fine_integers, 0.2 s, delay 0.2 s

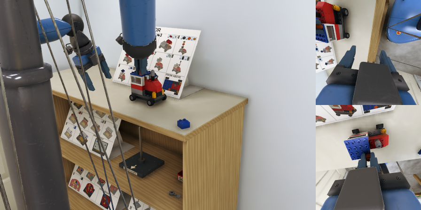R 424 124 133, 1 0 -100, 2 -100 0, 14. L 250 170 123, 33 -9 -94, -94 5 -34, 73. Base. Camera -445 -738 458, 69 62 -36, 66 -75 -3
42359,12379,13279,-31391,-335,-88,1429,25021,17022,12281,-19946,21356,-4363,7265,0,0,0

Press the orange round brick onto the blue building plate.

42288,12354,13231,-31406,-342,-33,2929,25040,17031,12277,-19947,21357,-4361,7265,6,5,0
